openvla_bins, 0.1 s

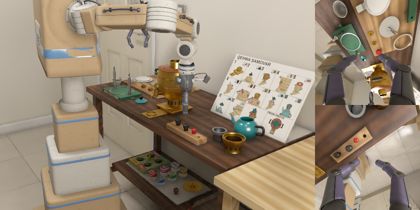R 103 21 1333, -1 94 34, -3 34 -94, 38, tips 0 -28 146, 0 27 146. L -104 -331 1959, 6 99 11, 96 -9 25, 56, tips 0 37 146, 0 -36 147. Base. Camera 1392, 1 -94 -34

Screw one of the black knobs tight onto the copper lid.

127 128 128 128 128 128 78 128 128 128 128 128 128 127 128 128 128 128 128 114 128 128 128 128 128 128 124 141 139
